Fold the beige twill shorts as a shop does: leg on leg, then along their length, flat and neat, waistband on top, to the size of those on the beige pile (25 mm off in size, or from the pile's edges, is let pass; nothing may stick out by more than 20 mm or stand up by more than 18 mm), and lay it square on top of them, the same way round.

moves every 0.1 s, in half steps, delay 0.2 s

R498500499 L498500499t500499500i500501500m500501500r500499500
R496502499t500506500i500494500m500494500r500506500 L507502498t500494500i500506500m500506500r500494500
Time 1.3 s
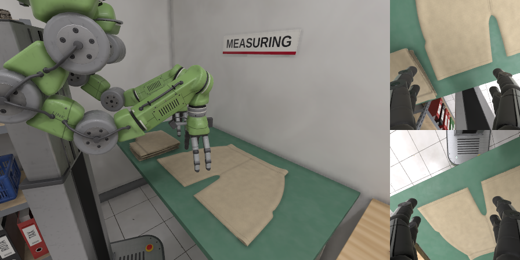C523 R501585390500600500474500596126t518426647i518574647m482574647r482426647e436550359 L481589462500600500526500404126t518574647i518426647m482426647r482574647e409552455

R491508495500498500500t500512500i500489500m500489500r500511500 L521506498500498500500t500488500i500512500m500512500r500488500
R490514493500496500500t500511500i500489500m500489500r500511500 L534510497500496500500t500489500i500512500m500512500r500489500
R488516492500494500500t500509499i500490499m500490499r500510499 L543514496500494500500t500491500i500511500m500511500r500489500
R486518492500494500500t500506500i500489500m500489500r500511500 L547516495501494498500t500494500i500511500m500511500r500489500
R484520491500494500500t500505500i500489500m500489500r500511500 L552518494501494498500t500495500i500511500m500511500r500489500
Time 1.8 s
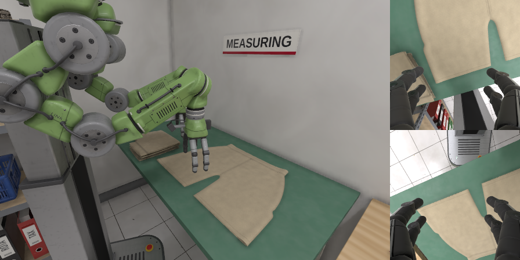C523 R499588389500600500471500596106t518439647i518561647m482561647r482439647e434552358 L488591462499600500529500404104t518561647i518440647m482440647r482560647e416553456

R482522491500494500500t500505500i500488500m500488500r500512500 L555518495501494498500t500495500i500511500m500511500r500489500
R480524488500494500500t500507500i500489500m500489500r500511500 L558518494501494498500t500493500i500511500m500511500r500489500e551502502
R480524488500494500500t500508500i500489500m500489500r500511500 L560520494499494498500t500492500i500511500m500511500r500489500e551492502
R480524488500492500500t500508500i500488500m500488500r500512500 L562520493499492498500t500491500i500512500m500512500r500488500
R478526490500492500500t500509500i500489500m500489500r500511500 L564522493501492498500t500491500i500510500m500510500r500490500
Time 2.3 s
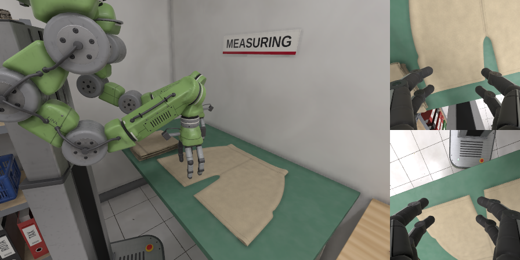C523 R495595386500600500465500594075t518451647i518542647m482542647r482458647e429557356 L506597460499600500535500406074t518549647i518459647m482459647r482542647e430554456

R478526490500492500500t500509500i500495500m500495500r500505500 L568522494501492498500t500491500i500505500m500505500r500495500
R479526488500492500500t500509500i500497500m500497500r500503500 L568522494501492498500t500492500i500503500m500503500r500496500
R479526488500492500500t500502500 L569522493501492498500t500500499i500502500m500502500
R478526490500494500500t500508499i500484497m500484497r500516497 L567522492499492498500t500491498i500517496m500517496r500483496
R478526490500494500500t500503500i500499500m500499500r500501500 L564522493499492496500t500497500i500501500m500501500r500499500
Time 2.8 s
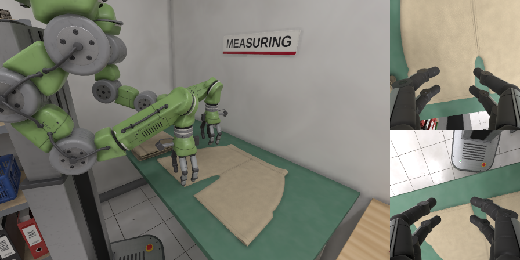C523 R490601383500600500458500591057t518462647i518534647m482534647r482466647e422562353 L523603458499600500541501409057t518539647i518466647m482466647r482534647e448555456

R480526488500492500500t500502500i500501500m500501500r500499500 L564522495501494496500t500495500
R480524488500492500500t500501500i500507501m500507501r500493501 L562520495501494498500
R480522490500494500500t500502500 L558518494499494498500t500499500
R482522491500494500500 L555518495499494498500
R484520491500494500500 L551518496501494498500
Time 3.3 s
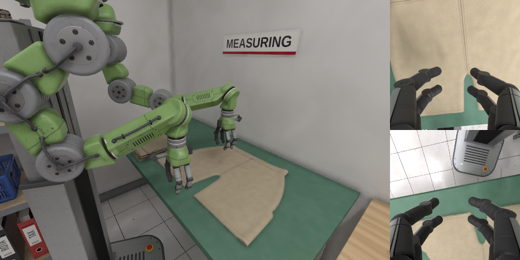C523 R484609380500600500452500588050t518467646i518533647m482533647r482467647e416565351 L542610456499600500548500412050t518533646i518468647m482468647r482532647e464552456

R483518493500494500500 L547516497501494496500
R485516494 L540514497499494496500
R487514494500496500500 L534512497499496498500
R491510495 L523508498501498498500
R494504498
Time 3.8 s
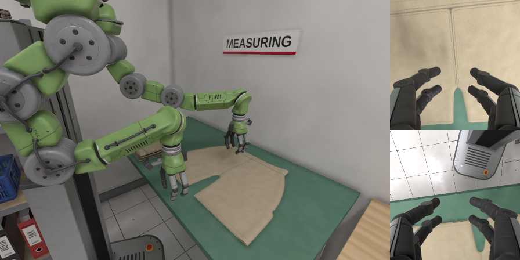C523 R481613378500600500449500586050t518467647i518533647m482533647r482467647e411566349 L553614455499600500552500414050t518533646i518467647m482467647r482532647e476546455

hold
hold
L498498501
hold
hold
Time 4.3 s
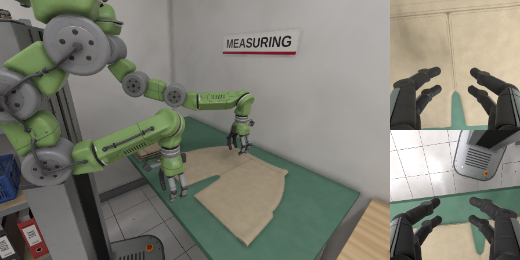C523 R481614378500600500448500586050t518467647i518533647m482533647r482467647e410566349 L555614455500600500552500414050t518533646i518467647m482467647r482532647e477546455

R498498501
hold
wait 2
B503498501
B510491503
B519482505
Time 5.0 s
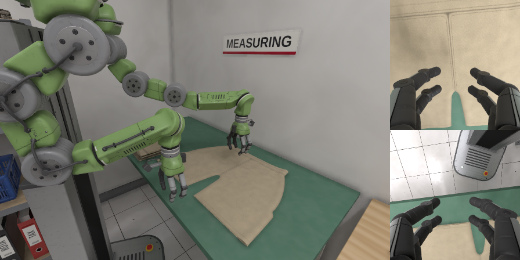C523 R481614378500600500448500585050t518467647i518533647m482533647r482467647e411566349 L555614455500600500552500415050t518533646i518467647m482467647r482532647e478546455

B528474508
R509504492 B536468510
B542463511
B545459512
B547458513
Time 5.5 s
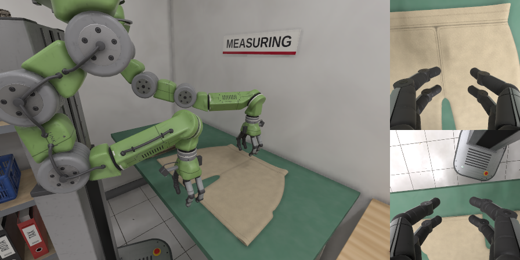C523 R504614369500600500445500584050t518467647i518533647m482533647r482467647e432566339 L575614449500600500555500416050t518533646i518467647m482467647r482532647e495546448

B547458513
B544460512
B539465511
B533470509
B526477507
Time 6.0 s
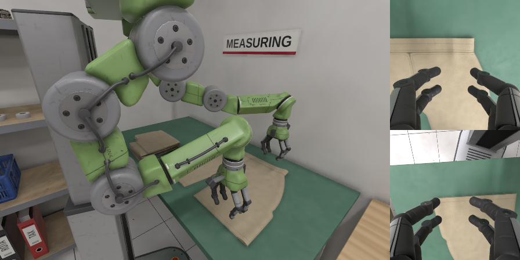C523 R535614360500600501441499581050t518467647i518533647m482533647r482467647e464565326 L602614443500600500559501419050t518533646i518467647m482467647r482532647e522546438

B517485505
B507494502
hold
hold
hold
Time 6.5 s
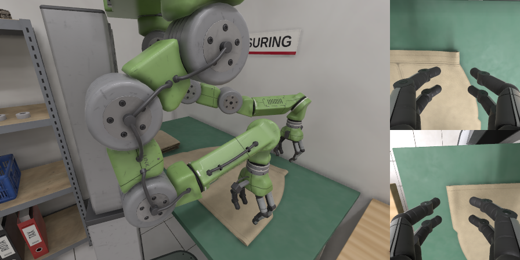C523 R542614358500600500440500580050t518467647i518533647m482533647r482467647e474565322 L608614442500600500560500420050t518533646i518467647m482467647r482532647e531546435

hold
hold
hold
hold
hold
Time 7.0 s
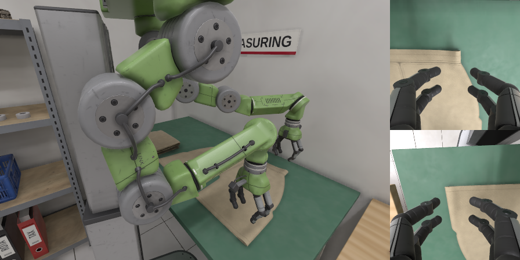C523 R542614358500600500441499580050t518467647i518533647m482533647r482467647e475566323 L609614442500600500560500420050t518533646i518467647m482467647r482532647e531546435

hold
L496498501
R500508500e504510501 L498508499e502506501
R500524500e504526501 L500524500e502524501
R500540500e502540501 L500540500e502538501
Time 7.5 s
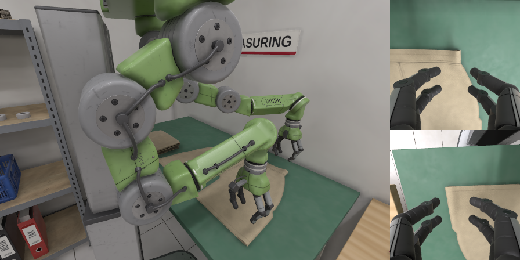C523 R542615358500600500440500580050t518467647i518533647m482533647r482467647e475566322 L608615442500600500560500420050t518533646i518467647m482467647r482532647e531546435

R498546499e500544500 L498544501e502544501
R498542501e500544500 L498542501e500542500
R496534501e502538501 L498532501e500538500
R498518499e502522501 L498516499e502522501
R498504499
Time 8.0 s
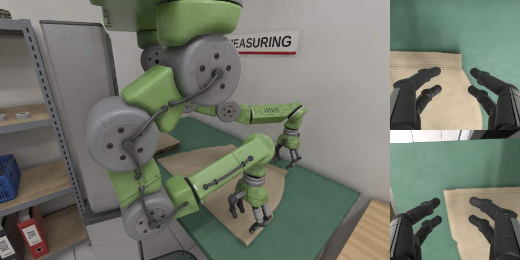C523 R542626358500600500440500580050t518467647i518533647m482533647r482467647e474577322 L608626442500600500560500420050t518533646i518467647m482467647r482532647e531557435

hold
hold
hold
R500506500 L498506501
R502514501 L499512504
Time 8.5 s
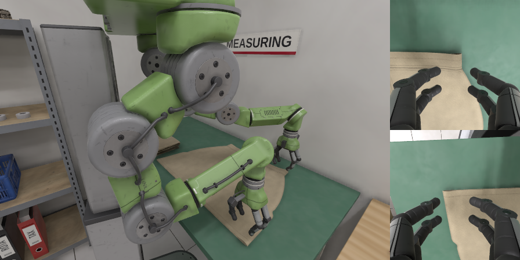C523 R542627358500600500440500580050t518467647i518533647m482533647r482467647e474578322 L608627442500600500560500420050t518533646i518467647m482467647r482532647e531558435

R502518501 L500518506
R504520501 L500520506
R502524501 L500522506
R504526501 L499526504
R502526501500498500500 L501526504500498500500
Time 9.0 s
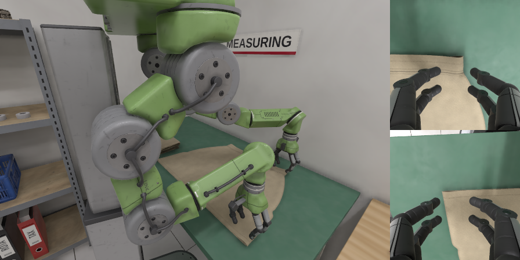C523 R543632358500600500440500580050t518467647i518533647m482533647r482467647e475580323 L609632443500600500560500420050t518533646i518467647m482467647r482532647e533558435

R500526500 L499526502
R499524502 L499522502
R498524501 L498522501
R498520499 L498518499
R498516499 L498516499
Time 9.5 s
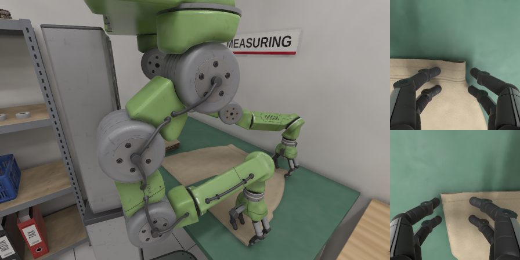C523 R543640358500600500440500580050t518467647i518533647m482533647r482467647e475582323 L609639444499600500560501420050t518533646i518467647m482467647r482532647e535558436

L498508499
hold
R500506500
L498508499498500499500
hold
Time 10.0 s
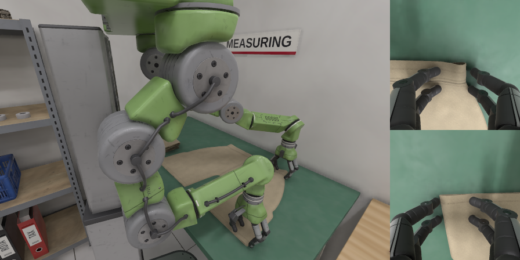C523 R543640358500600501440499580050t518467647i518532646m482533646r482467647e475582323 L609640444500600501560501420050t518533646i518467647m482467647r482532647e536557436

Ri500501501
hold
R499506498501500502500 L498508499503500503500
R499506498507500506500t500502500i500498501m500498501r500502500 L498508499507500506500t500498500i500503500m500503500r500498500
R498506499507500506500t500510498i500486497m500486497r500514497 L496508501507502506500t500496500i500506499m500506499r500493499
R495508503t500521494i500470491m500470491r500530491 L493508504t500488498i500518496m500518496r500481496
R494508507501500502500t500532488i500458480m500457480r500543481 L492508506503500503500t500478494i500532489m500532489r500467489
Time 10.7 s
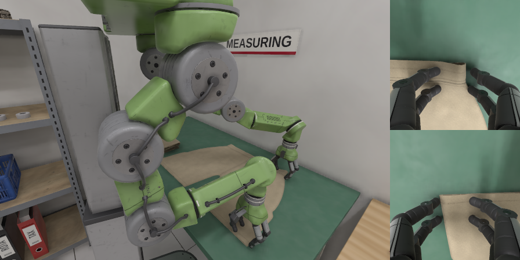C523 R544640358497600504440494580044t518469646i518529646m482529646r482470646e475583325 L610640444497600504560505420047t518532646i518468646m482469647r482532646e539554435

R494504507t500529488i500464481m500464481r500537481 L490506505t500468486i500544478m500543478r500456477
R494498507t500515496i500483494m500481492r500520492 L490502505t500473488i500534482m500533482r500467482
R493496504t500509498i500489497m500485495r500515495 L492498506t500484494i500519492m500522490r500478490
R493498504t500504499i500495500m500491498r500509498 L493496504t500491498i500511497m500514495r500486495
R493500504t500496502i500507504m500503502r500497502 L493498504t500501502i500497503m500500502r500500502
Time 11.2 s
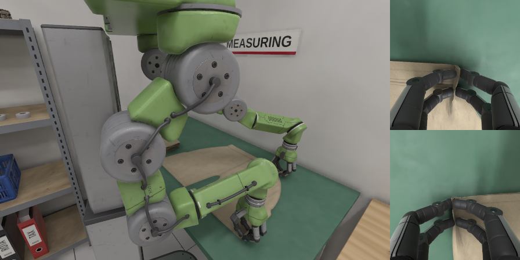C523 R543641360496600505440493580000t518490642i518504639m482507641r482493641e475583324 L609641445496600506560507420001t518511641i518495638m482492640r482507640e538555435

R495498505t500491504i500515507m500512505r500488505 L495498505t500508504i500486506m500489505r500512505
R496500505t500490504i500517507m500514505r500487505 L495498505t500509504i500484506m500487505r500514505
R497500503t500490503i500513504m500512504 L495500505t500509503i500486505m500487504r500514504
Rt500491502i500510502m500509502 Lt500508503i500490503m500490503r500506502
Rt500493502i500507501r500495501 Li500493502m500493502r500504501
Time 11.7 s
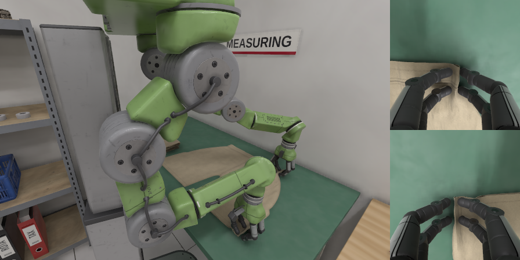C523 R542640361496600505440493580020t518482646i518518646m482519646r482482646e475583324 L608640446496600506560507420020t518518646i518482646m482481646r482519646e537556435

Ri500505501m500504501r500495501 Lt500506501m500495501r500503501
Lt500505501
Rr500496501
Ri500501500m500501500 L496506499498500499500i500499500m500499500
R498504499491500493500i500499500m500499500 L494504500491500493500t500496499i500508498m500509498r500494499
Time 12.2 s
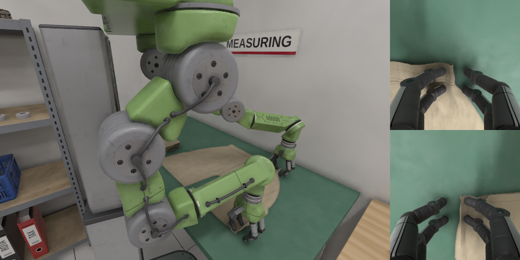C523 R542640361496600505440493580029t518479647i518524647m482523647r482480646e475583324 L608640446496600506560507420029t518522647i518477647m482476647r482521646e537556435

R496502501483500487500 L493502502481500486500t500490497i500516495m500516495r500486496
R498500499485500487500t500498501r500499500 L494500500482500489500t500485494i500521492m500521492r500480492
R501502496t500508498i500492498m500492498r500509498 L499500496t500503501i500496502m500496502r500505501
R505504491t500504499i500498500m500498500r500502500 L504498493t500508503i500488504m500489504r500513504
R506504487i500499500r500501500 L505498491m500487505r500515505
